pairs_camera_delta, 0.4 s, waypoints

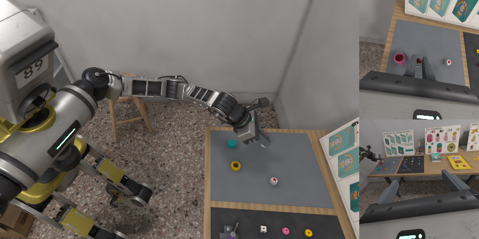R -300 268 328, 97 17 17, 2 65 -76, 110. L 285 68 750, 73 54 41, -18 74 -65, 16. Base. Camera 691, -6 -67 -74

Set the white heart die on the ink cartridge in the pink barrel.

R: position x=+0 y=+0 z=+0 | L: position x=+16 y=-33 z=+32 rotation rx=+0.0 ry=+0.0 rz=+0.0 grip=-4 | base forward=+0 left=+0 turn_left=+0.0
